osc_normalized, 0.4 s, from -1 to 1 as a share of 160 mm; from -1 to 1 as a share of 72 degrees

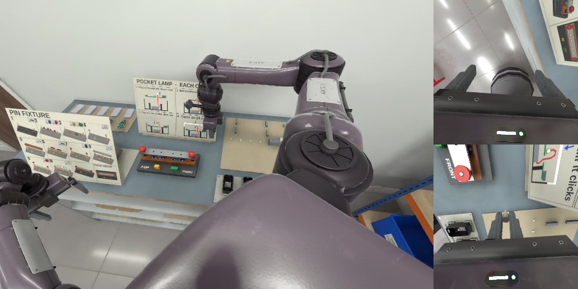R 431 -412 141, 0 0 -100, 54 -84 0, 12. L 621 128 106, 0 0 -100, 0 -100 0, 110. Base. Head -49 52. Camera 105 -60 680, 40 -47 -79, -76 -65 0

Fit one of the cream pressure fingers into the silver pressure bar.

[0.370, 0.449, 0.040, 0.000, 0.002, 0.006, 0.99, 0.000, 0.000, 0.000, 0.000, 0.000, 0.000, -1.00, 0.000, 0.000, 0.000, 0.000, 0.000]
